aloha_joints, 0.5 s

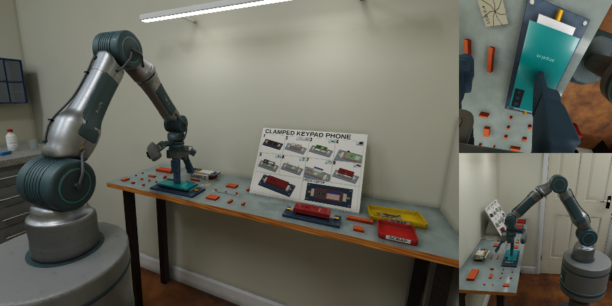R joints -3 29 108 0 44 -86, 544 31 41, -1 0 -100, -100 1 1, 90. Torso joints 29. Base. Camera -332 -635 405, 88 42 -22, 43 -90 1
[-0.060, 0.499, 1.879, 0.000, 0.769, -1.505, 1.00, 0.029, 0.000, 0.000, 0.000]

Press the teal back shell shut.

[-0.061, 0.445, 1.906, -0.001, 0.794, -1.503, 1.00, 0.029, 0.000, 0.000, 0.000]
